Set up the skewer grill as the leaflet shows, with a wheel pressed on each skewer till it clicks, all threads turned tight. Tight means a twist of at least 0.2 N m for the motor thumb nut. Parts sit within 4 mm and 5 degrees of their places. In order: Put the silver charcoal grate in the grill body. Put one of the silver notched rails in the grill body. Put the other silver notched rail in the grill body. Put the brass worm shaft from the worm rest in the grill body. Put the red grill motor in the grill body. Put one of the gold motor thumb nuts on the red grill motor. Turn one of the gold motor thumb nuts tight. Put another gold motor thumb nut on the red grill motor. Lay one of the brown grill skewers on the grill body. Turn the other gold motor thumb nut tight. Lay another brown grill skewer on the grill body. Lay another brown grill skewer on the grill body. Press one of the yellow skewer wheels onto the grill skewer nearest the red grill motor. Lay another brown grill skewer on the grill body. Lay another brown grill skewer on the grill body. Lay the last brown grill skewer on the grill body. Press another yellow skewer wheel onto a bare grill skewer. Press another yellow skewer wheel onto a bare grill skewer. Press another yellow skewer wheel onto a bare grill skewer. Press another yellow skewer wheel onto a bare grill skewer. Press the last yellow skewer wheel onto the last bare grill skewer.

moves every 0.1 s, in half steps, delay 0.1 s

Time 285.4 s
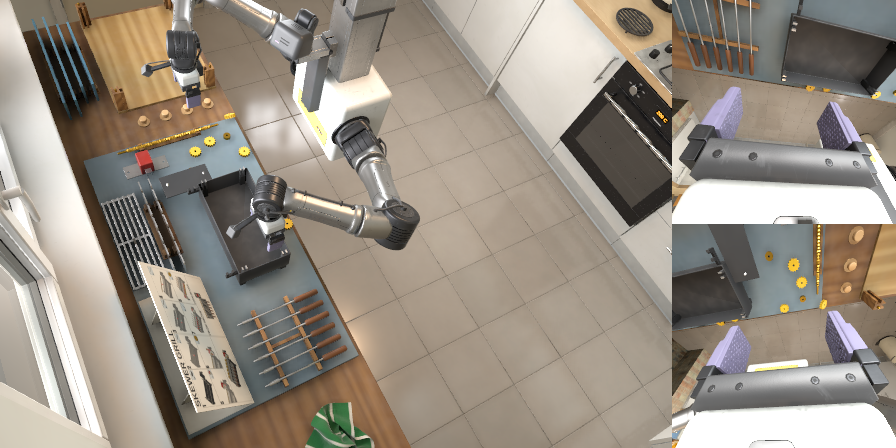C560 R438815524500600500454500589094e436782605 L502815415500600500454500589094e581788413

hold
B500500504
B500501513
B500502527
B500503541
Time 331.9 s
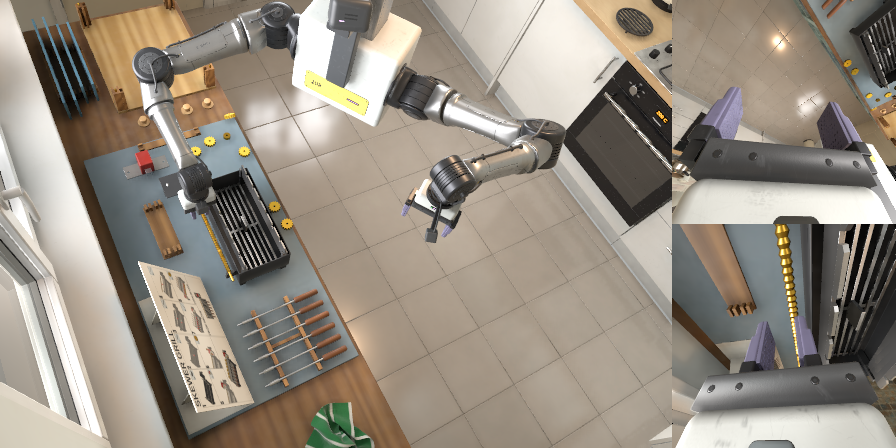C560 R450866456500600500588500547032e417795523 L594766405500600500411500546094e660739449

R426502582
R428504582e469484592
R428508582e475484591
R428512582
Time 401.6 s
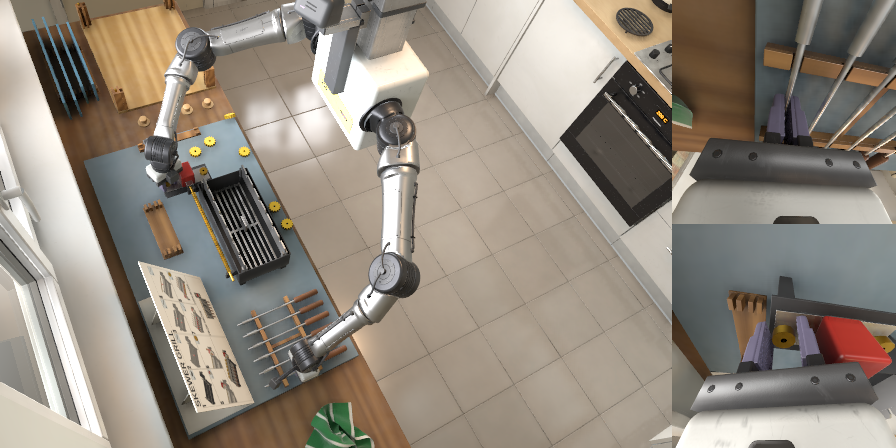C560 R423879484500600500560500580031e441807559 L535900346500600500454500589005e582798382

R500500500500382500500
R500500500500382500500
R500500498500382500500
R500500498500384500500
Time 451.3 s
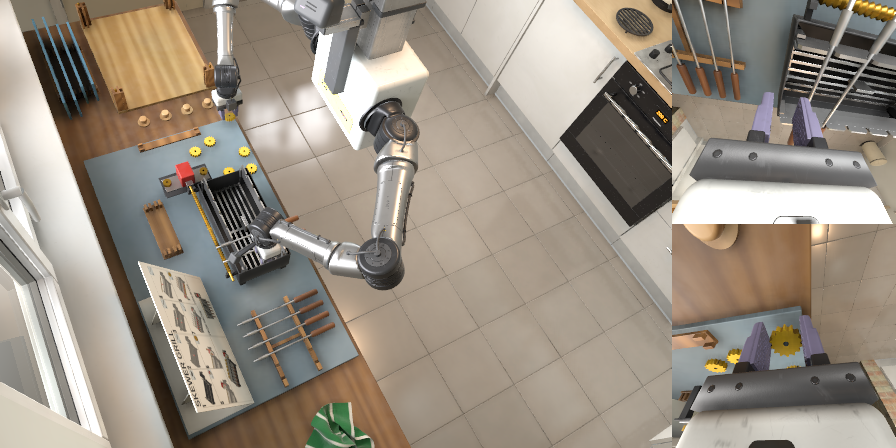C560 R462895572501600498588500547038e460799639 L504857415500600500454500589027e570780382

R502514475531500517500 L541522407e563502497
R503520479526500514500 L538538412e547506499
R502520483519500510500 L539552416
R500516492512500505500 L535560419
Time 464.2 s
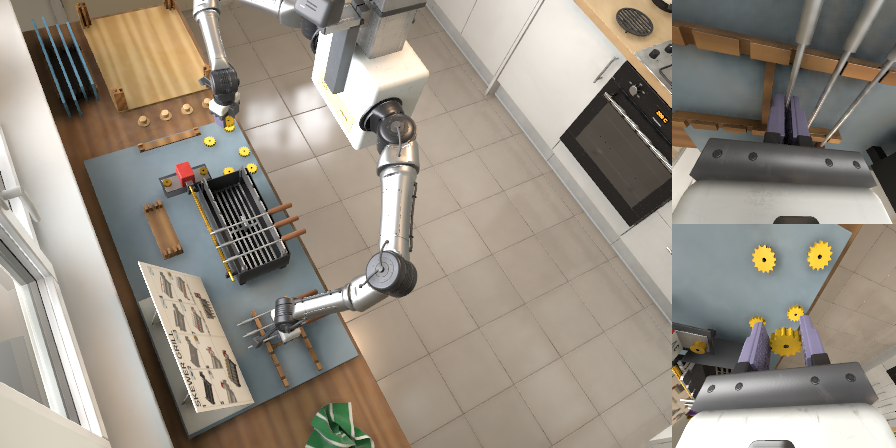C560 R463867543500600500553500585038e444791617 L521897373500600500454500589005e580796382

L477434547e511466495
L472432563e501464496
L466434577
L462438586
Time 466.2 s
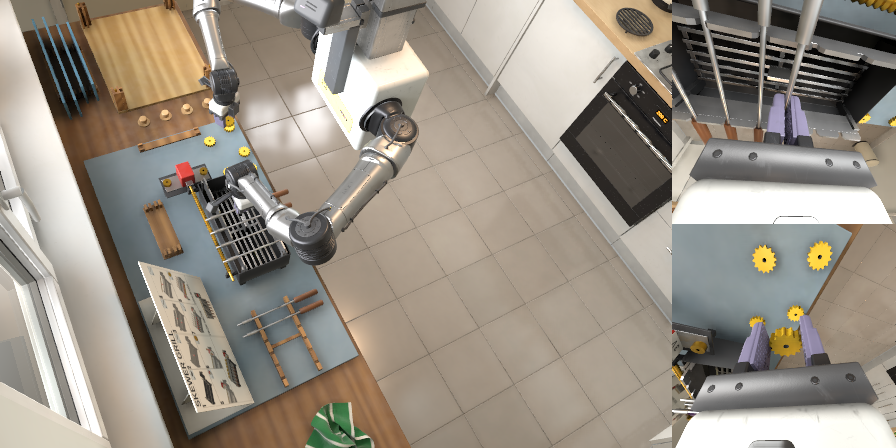C560 R462866543500600500553500585038e444792617 L483863459501600500454500589005e530786398

L493502514
hold
hold
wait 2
L500500500
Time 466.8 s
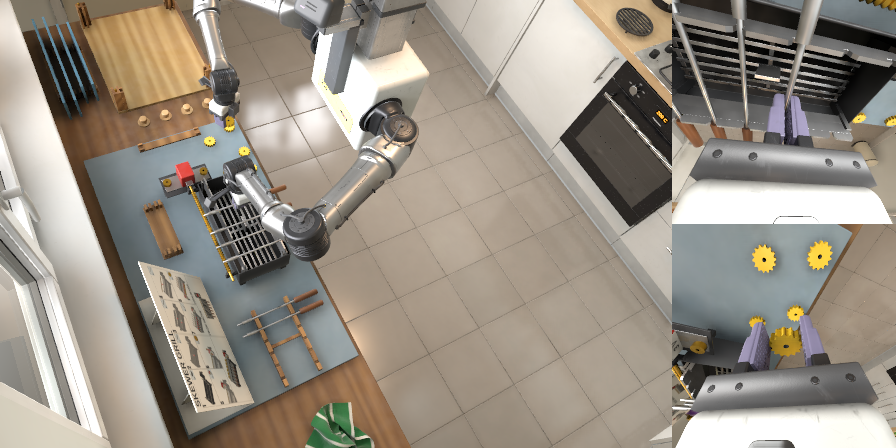C560 R463867543500600500553500585038e444792617 L481864462500600500454500589005e526787401

L500504498
L500508498
L498514500
L498522500
L500528500
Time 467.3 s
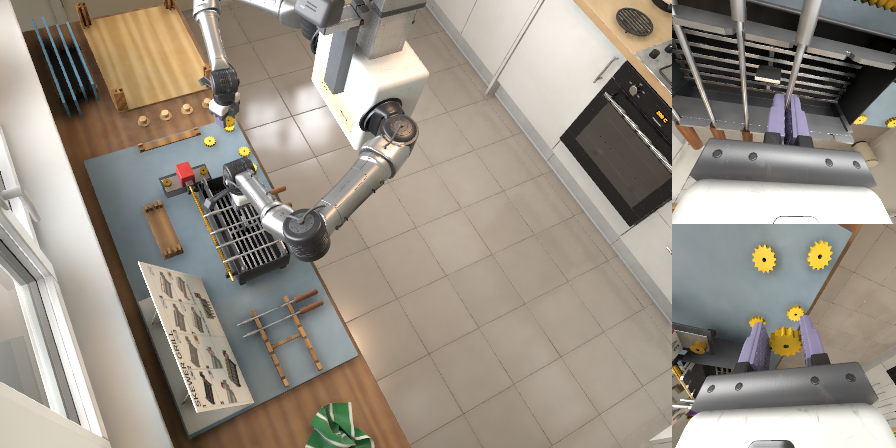C560 R463867543500600500553500585038e444792617 L481866462500600500454500589005e526789401

L502526500
L500522500500500500519
L500516500
L500510500
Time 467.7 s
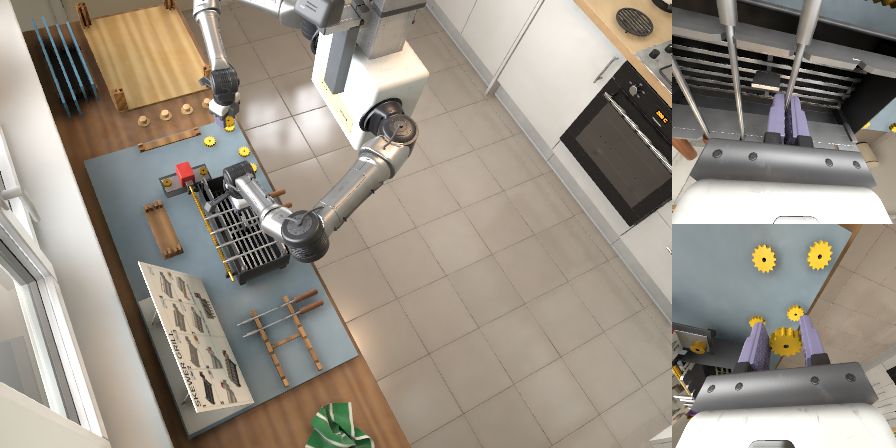C560 R463867543500600500553500585038e444792617 L481871462500600500454500589005e525792402

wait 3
L500500500
hold
hold
L500488500
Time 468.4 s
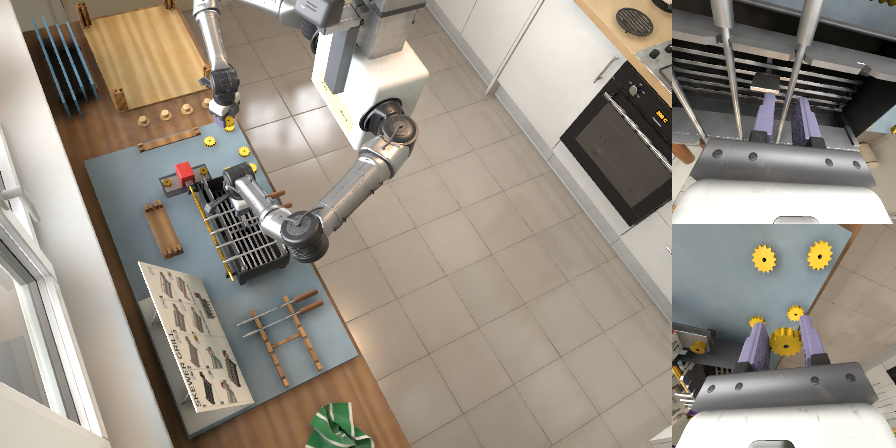C560 R463867543500600500553500585038e444792617 L481872462500600500454500589024e525792402

L500474498
L500452494
L505438486500500500503e515454484
L515436469
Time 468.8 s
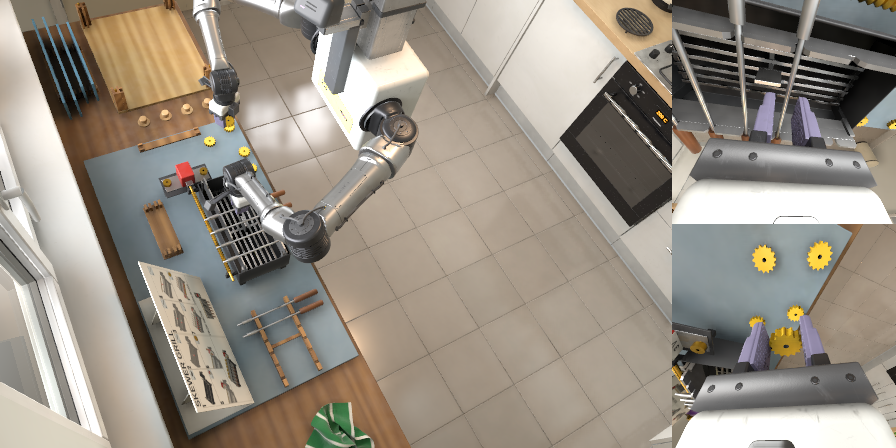C560 R463867543500600500553500585038e444792617 L481863461500600500454500589024e527787400

L524448447
L536468421
L544486404
L548498395e599490451
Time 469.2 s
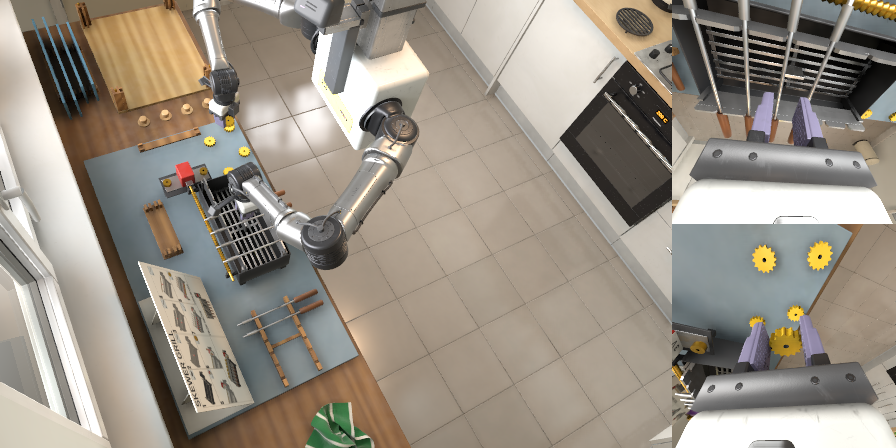C560 R462867543500600500553500585038e444792617 L487856448500600500454500589027e536781393

L548502393e599492459
L546508396e597498466
L547518398e590502473
L544534402e578512483
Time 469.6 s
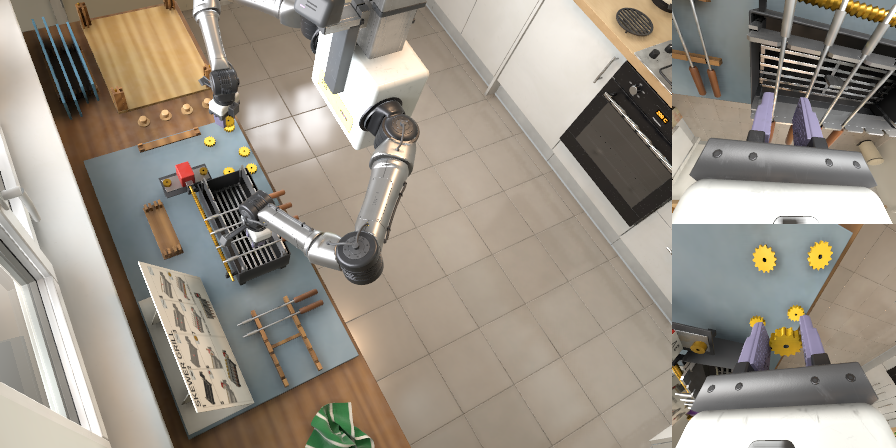C560 R463867543500600500553500585038e444791617 L497857427500600500454500589027e557780385

L541550407e567516487
L540562412e560524491
L538568414e548520494
L538572414
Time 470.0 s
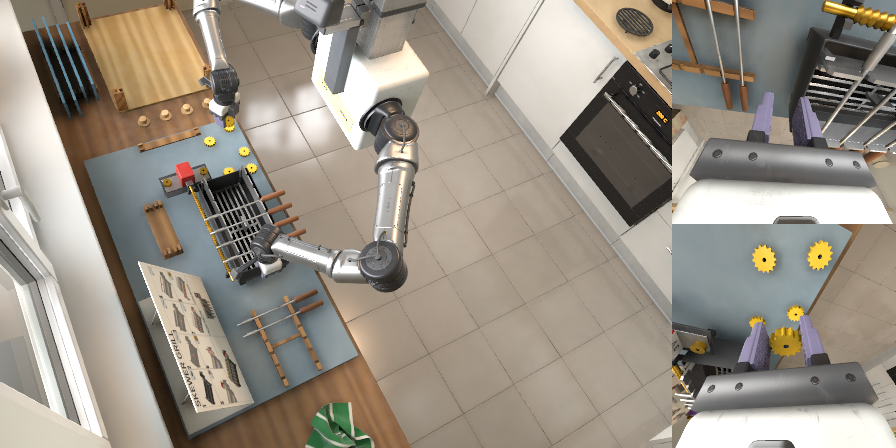C560 R463867543500600500553500585038e444792617 L505867408500600500454500589027e572783382

L536572415
L537570419
L536568423
L530560437
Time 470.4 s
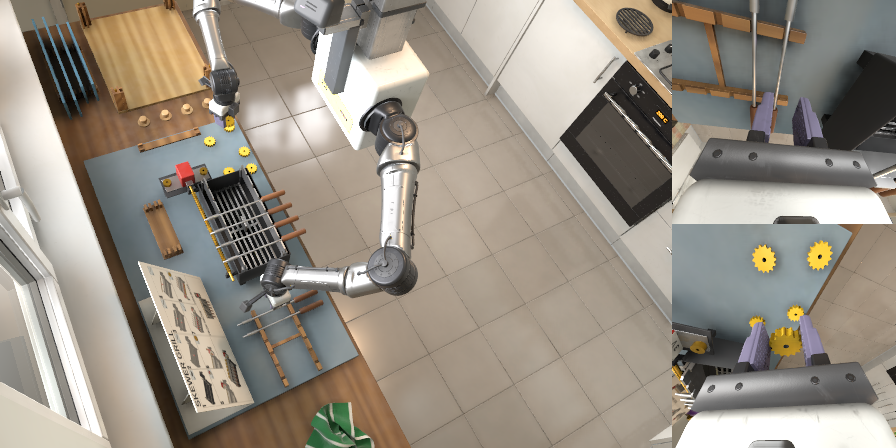C560 R463867543500600500553500585038e444792617 L513882390500600500454500589027e579788381

L521548451
L512532472
L505518488
L500508498
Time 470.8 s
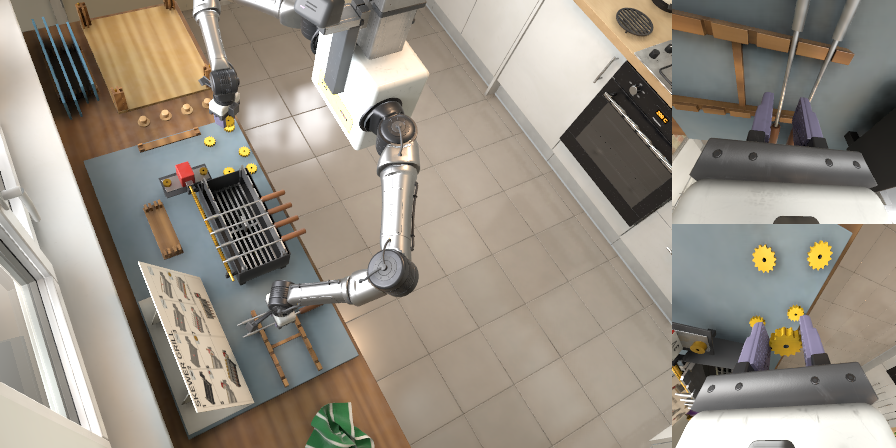C560 R463867543500600500553500585038e444792617 L517891382500600500454500589027e580793382

hold
hold
L500498500
hold
hold
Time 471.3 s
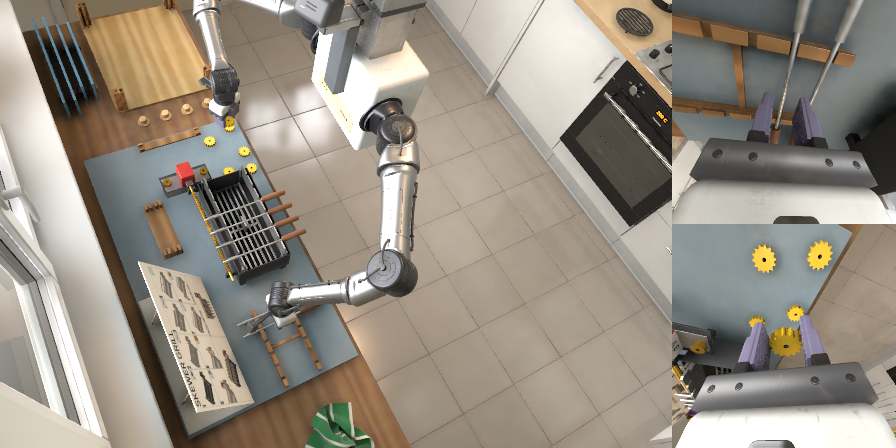C560 R463867543500600500553500585038e444792617 L517892382500600500454500589027e579793382

hold
L500506500e492498500
L500514500
L498522499
L500528500
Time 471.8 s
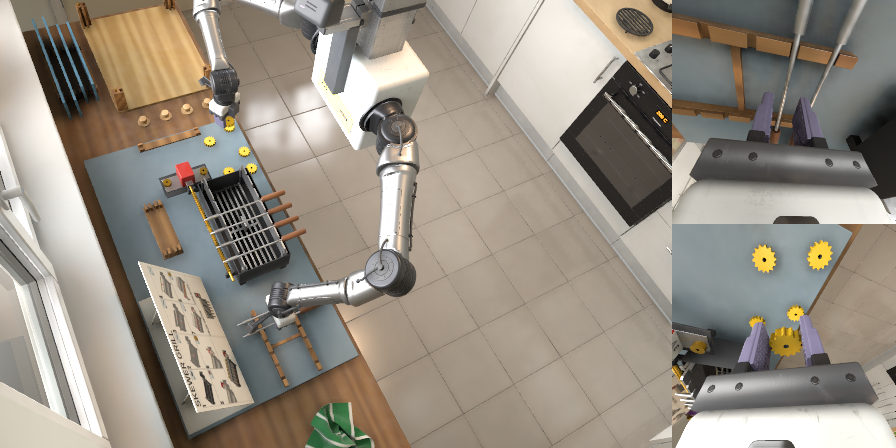C560 R463867543500600500553500585038e444792617 L517893381500600500454500589027e578793382

L500530500
L500528500500500502473
L498520500
L500512498
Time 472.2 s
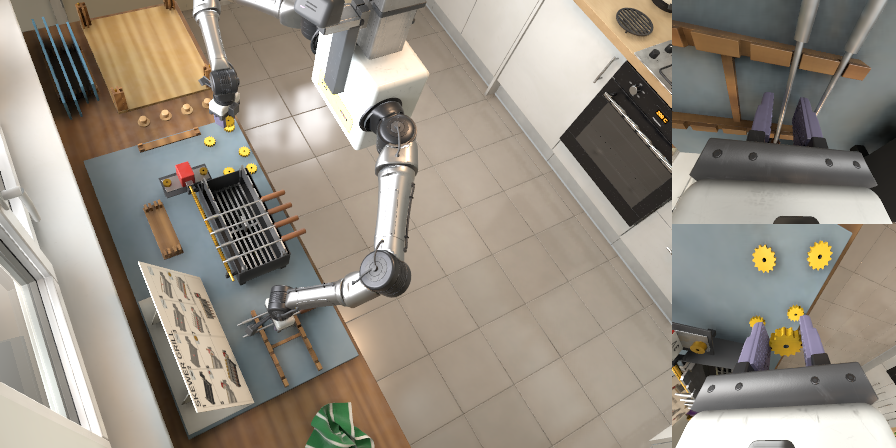C560 R463867543500600500553500585038e444792617 L517899381500600500454500589027e576796382

hold
L500502500
hold
hold
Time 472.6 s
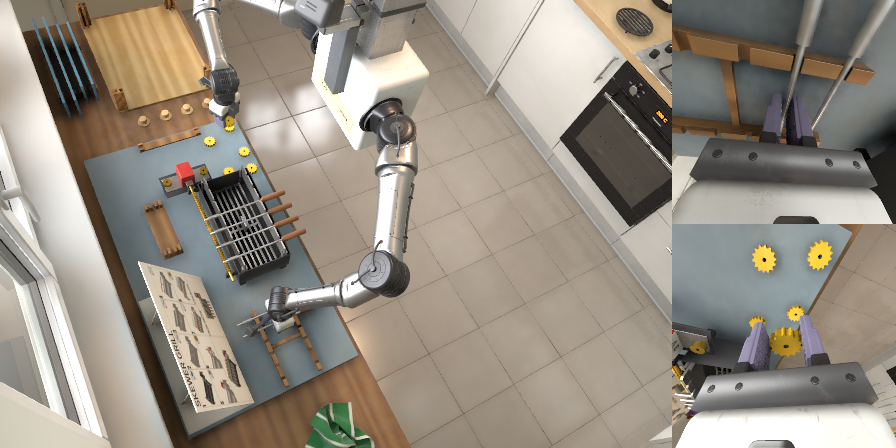C560 R463867543500600500553500585038e444792617 L516900381500600500454499589006e575797383

hold
hold
L500488502
L499474504
L493454514
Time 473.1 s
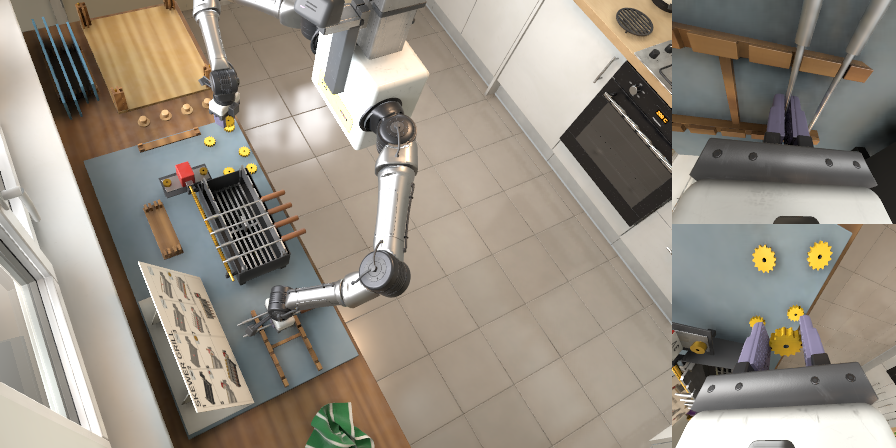C560 R463867543500600500553500585038e444792617 L516899382500600500454500589005e576797382

L486438528e513468495
L475428549e503464495
L469424565
L462426580
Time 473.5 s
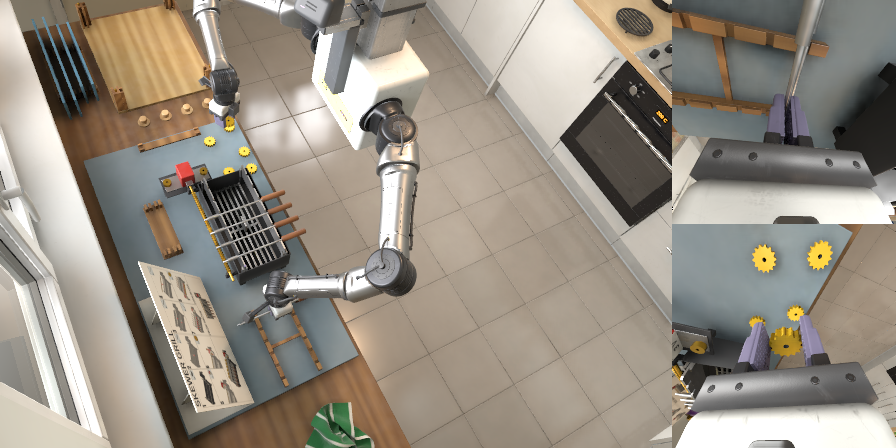C560 R463867543500600500553500585038e444792617 L512884391499600500453500589005e578790381

L462428586
L460430588
L458430589e455472503
L458432589e448468505
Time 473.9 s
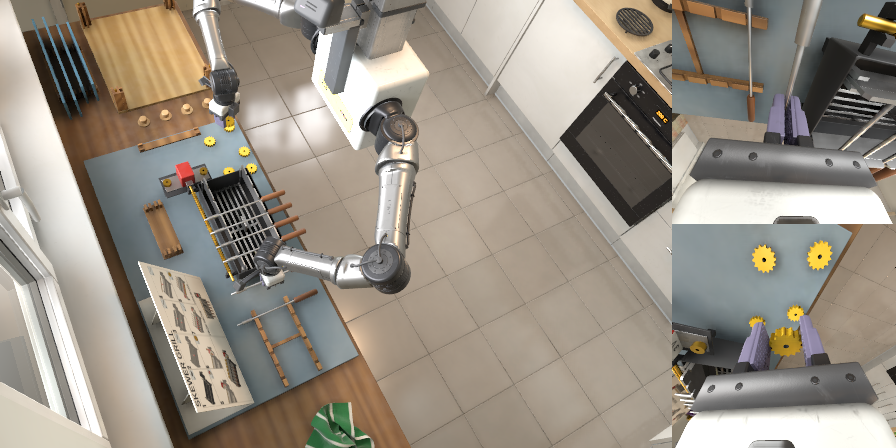C560 R463867543500600500553500585038e444792617 L505871406499600500453500589005e574786381

L458432589
L459442591
L457454593
L454470598
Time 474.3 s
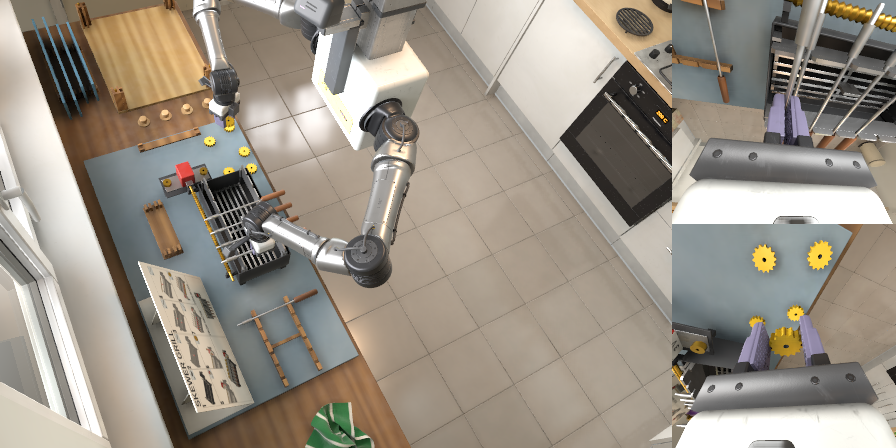C560 R463867543500600500553500585038e444792617 L497858425500600500453500588005e562781383

L452482603e403494534
L452496607e397500542
L451504607e396506553
L452518605e401520558
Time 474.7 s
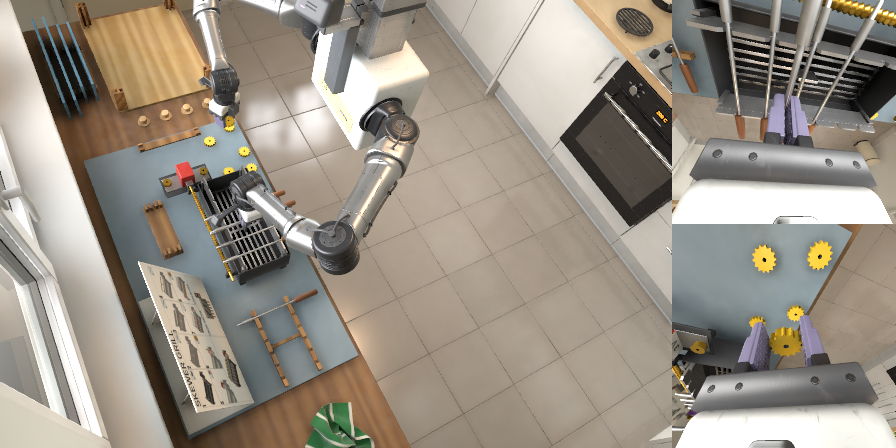C560 R462867543500600500553500585038e444791617 L487855446500600500453500589005e543780390

L453526602e406524563
L459532591
L466532577
L476524553
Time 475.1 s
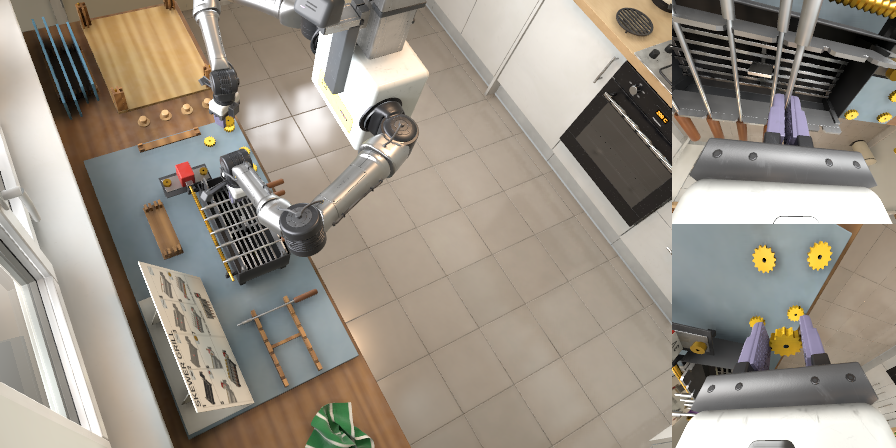C560 R462867543500600500553500585038e444792617 L477861468500600500453500588005e521786405

L485516533
L493506514
hold
hold
